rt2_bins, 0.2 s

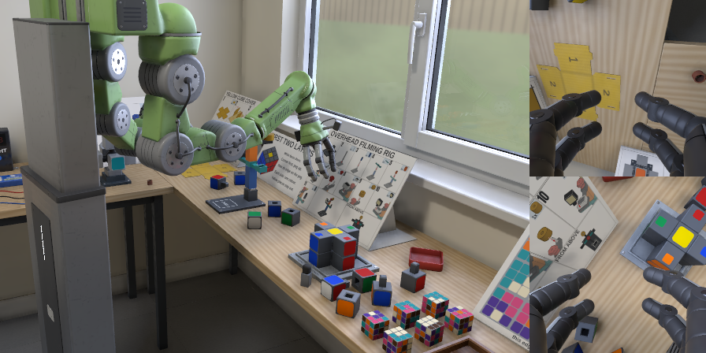R 555 -231 219, 15 -31 -94, -90 -44 0, 52, tips 18 -34 147, 18 34 146, -18 34 146, -18 -34 147. L 497 487 168, 28 19 -94, -95 17 -24, 33, tips 18 24 146, 18 -25 147, -18 -25 147, -18 25 147. Base. Camera -518 -1262 680, 61 73 -31, 78 -63 3

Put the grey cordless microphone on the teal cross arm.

0 128 130 129 127 128 128 149 128 128 128 128 128 128 128 128 128 128 128 128 128 130 127 127 128 128 188 128 128 128 128 128 128 128 128 128 128 128 128 135 146 128
